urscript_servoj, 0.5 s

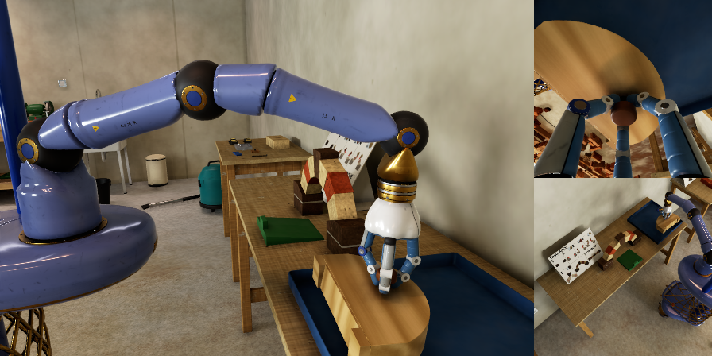R joints 28 67 14 43 -15 74 44, 635 -242 114, -7 1 -100, 49 -87 -4, 12, tips 0 -13 145, 12 7 144, -14 8 145. Torso joints 584. Base. Camera 338 -801 453, 17 96 -24, 98 -18 -3
servoj([0.4806, 1.1758, 0.2519, 0.7591, -0.2617, 1.2940, 0.7601])
rq_move(233)
set_thumb([0.000, -0.013, 0.145])
set_index([0.012, 0.007, 0.144])
set_middle([-0.014, 0.008, 0.145])
set_torso([0.584])
set_base([0.000, 0.000, 0.0000])

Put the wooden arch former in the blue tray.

servoj([0.4599, 1.1312, 0.2258, 0.8657, -0.2928, 1.2060, 0.7940])
rq_move(255)
set_thumb([-0.001, 0.000, 0.138])
set_index([-0.004, -0.002, 0.134])
set_middle([0.007, -0.003, 0.132])
